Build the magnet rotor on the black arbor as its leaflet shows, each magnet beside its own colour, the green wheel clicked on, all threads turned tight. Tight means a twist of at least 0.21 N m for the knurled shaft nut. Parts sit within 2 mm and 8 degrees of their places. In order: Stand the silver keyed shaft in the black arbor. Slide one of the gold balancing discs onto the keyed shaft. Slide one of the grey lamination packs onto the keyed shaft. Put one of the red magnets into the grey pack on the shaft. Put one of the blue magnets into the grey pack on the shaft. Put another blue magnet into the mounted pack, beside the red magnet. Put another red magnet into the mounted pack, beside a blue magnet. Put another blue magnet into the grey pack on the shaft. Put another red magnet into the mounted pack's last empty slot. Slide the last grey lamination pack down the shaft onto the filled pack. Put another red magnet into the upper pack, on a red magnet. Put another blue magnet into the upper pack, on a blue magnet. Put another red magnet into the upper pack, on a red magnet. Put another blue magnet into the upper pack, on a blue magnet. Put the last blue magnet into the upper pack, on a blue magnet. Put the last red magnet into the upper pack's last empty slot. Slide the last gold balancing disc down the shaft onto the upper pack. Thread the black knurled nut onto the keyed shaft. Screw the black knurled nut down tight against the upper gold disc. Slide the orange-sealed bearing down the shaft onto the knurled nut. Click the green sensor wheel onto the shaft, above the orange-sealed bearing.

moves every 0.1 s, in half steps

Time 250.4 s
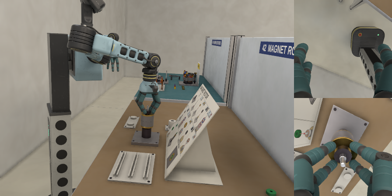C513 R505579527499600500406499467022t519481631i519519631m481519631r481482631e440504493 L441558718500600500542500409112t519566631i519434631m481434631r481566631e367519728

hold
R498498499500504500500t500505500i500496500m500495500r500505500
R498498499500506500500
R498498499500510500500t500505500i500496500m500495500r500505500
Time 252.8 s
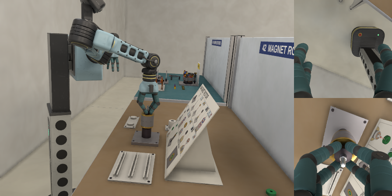C513 R505579527500600500599500514004t519490630i519511630m481511631r481490631e441499494 L441558718500600500542500409112t519566631i519434631m481434631r481566631e367519728

R500498500500636500500
R500498500500636500500
R498500499500634500500e501494503
R498500499500634500500
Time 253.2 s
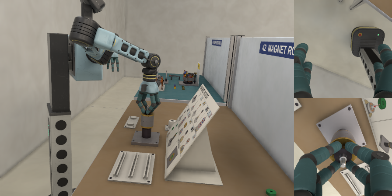C513 R505579527500600500580500440004t519490630i519511630m481511630r481490631e442498495 L441558718500600500542500409112t519566631i519434631m481434631r481566631e367519728

R498498499498636499500
R498498499498636499500e502494501
R498498499498636499500
R498500499501636498500
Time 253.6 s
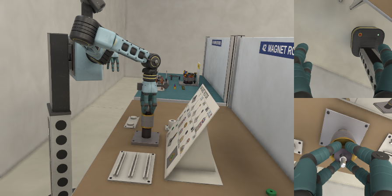C513 R505579528499600499514499401004t519490630i519511630m481511631r481490631e442497495 L441558718500600500542500409112t519566631i519434631m481434631r481566631e367519728

R498500499501636498500
R498498499500636500500
R498498499500628500500e503494504
R498498499500592500500
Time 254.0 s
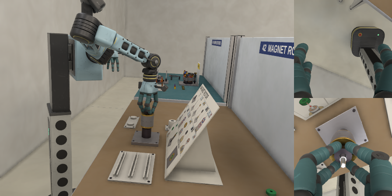C513 R505579528499600500441500419004t519490630i519511630m481511631r481490631e443495496 L441558718500600500542500409112t519566631i519434631m481434631r481566631e367519728

R498498499500550500500
hold
Ri500490496r500513494
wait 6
R496496498500498500500t500503499i500495498m500494498r500507497
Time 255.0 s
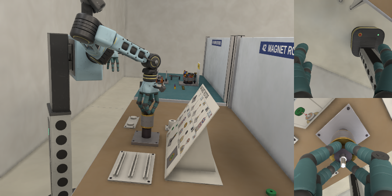C513 R505579528499600500431500428004t519490630i519511630m481511631r481490631e443495496 L441558718500600500542500409112t519566631i519434631m481434631r481566631e367519728

R496496498500496500500t500499500i500499500m500501500r500501500
R498496499500492500500t500498500i500502500m500502500r500498500
R498496499500484500500t500496500i500504500m500504500r500496500
R498498499500466500500t499494500i500507500m500506500r500494499
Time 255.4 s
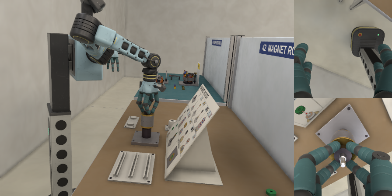C513 R505579527499600500434500425009t519488631i519513630m481513631r481487631e443495496 L441558718500600500542500409112t519566631i519434631m481434631r481566631e367519728

R498498499500444500500t499493500i500508500m500507500r500494499
R498500499500414500500t499494500i500505500m500504500r500495499
R498500499500390500500t500498500i500501500r500498500e495508497
R498500499500374500500
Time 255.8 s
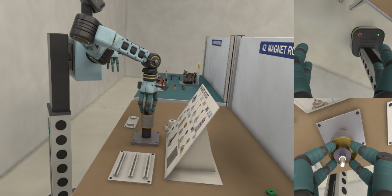C513 R505579527499600500471499404023t519481631i519520630m481519631r481481630e442495495 L441558718500600500542500409112t519566631i519434631m481434631r481566631e367519728

R498498499500368500500
R500498500501364498500e495510497
R499500502501364498500
R497500501500364500500
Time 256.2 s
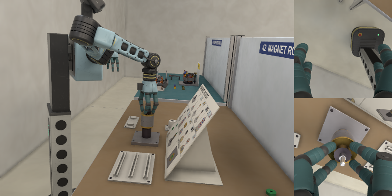C513 R505579527500600499547500412021t519481631i519519630m481519631r481481631e442497495 L441558718500600500542500409112t519566631i519434631m481434631r481566631e367519728

R498500499500364500500e496512495
R498500499500364500500
R498500499500364500500
R498500499500364500500
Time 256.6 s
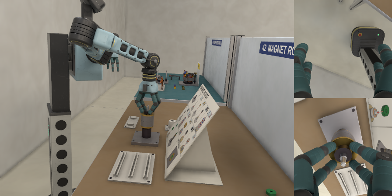C513 R505579527501600499596499472021t519481631i519519630m481519631r481481631e441498495 L441558718500600500542500409112t519566631i519434631m481434631r481566631e367519728

R498498499500366500500e496510498
R500498500500366500500
R500498500500364500500
R500500500500364500500
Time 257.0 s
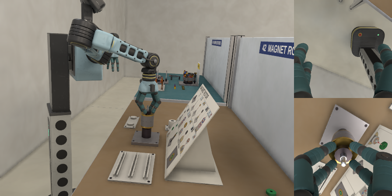C513 R505578527501600500588499548021t519481631i519519630m481519631r481481631e440500494 L441558718500600500542500409112t519566631i519434631m481434631r481566631e367519728

R498500499500364500500e501512498
R498500499500364500500
R498500499500364500500
R498500499500364500500
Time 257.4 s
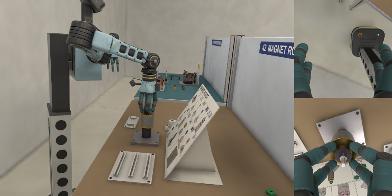C513 R505579527501600501527499596021t519481631i519519630m481519631r481481631e440501494 L441558718500600500542500409112t519566631i519434631m481434631r481566631e367519728

R498500499500364500500e501510498
R500500500498364499500
R500500500498366499500
R500500500500366500500
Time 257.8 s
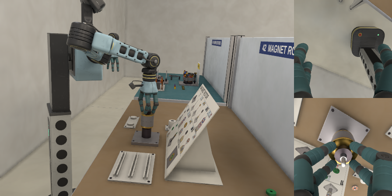C513 R505579527500600501451500587021t519481631i519519630m481519631r481481631e440502494 L441558718500600500542500409112t519566631i519434631m481434631r481566631e367519728

R498498499500364500500e503510499
R498498499500364500500
R498498499500364500500
R497500501500364500500
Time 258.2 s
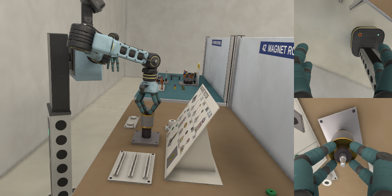C513 R505579527499600501404499527021t519481631i519519630m481519631r481481631e440503493 L441558718500600500542500409112t519566631i519434631m481434631r481566631e367519728

R499500502500372500500e499506497
R500500500500408500500
hold
R498500499500482500500
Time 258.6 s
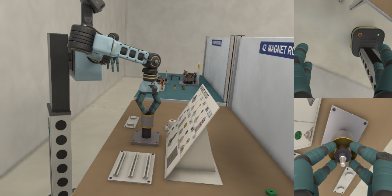C513 R505579527499600500405499469021t519481631i519519630m481519631r481481631e440504493 L441558718500600500542500409112t519566631i519434631m481434631r481566631e367519728

hold
hold
hold
R498498499500502500500t500504500i500496500m500495500r500504500
R498498499500506500500
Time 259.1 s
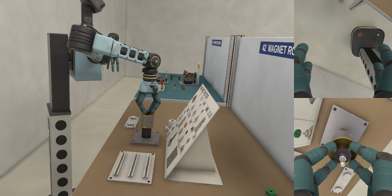C513 R505579527499600500406499467020t519482631i519518630m481518631r481482631e440504493 L441558718500600500542500409112t519566631i519434631m481434631r481566631e367519728

R498498499500510500500t500504500r500504500
R498500499501516498500t500504500i500497500m500495500r500504500
R500500500501534498500t500504500i500497500m500495500r500504500
R498500499500556500500t500502500i500497500r500499500
